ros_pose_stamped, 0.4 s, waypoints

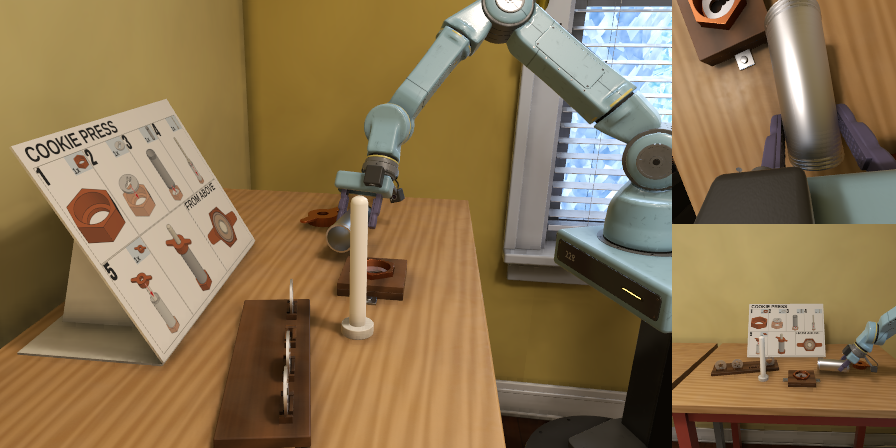R 614 -55 908, 33 47 -82, 84 -55 2, 49. Base. Camera 918 922 1256, -23 -92 -33, -97 24 0
pose: {position: {x: 0.6144, y: -0.0550, z: 0.9076}, orientation: {x: -0.838, y: -0.457, z: -0.269, w: 0.132}}
gripper: {position: 0.0494}
base: {forward: 0.0000, left: 0.0000, turn_left: 0.000}

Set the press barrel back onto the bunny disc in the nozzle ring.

pose: {position: {x: 0.6228, y: -0.0227, z: 0.9565}, orientation: {x: -0.719, y: -0.649, z: -0.240, w: -0.064}}
gripper: {position: 0.0399}
base: {forward: 0.0001, left: 0.0002, turn_left: 0.000}
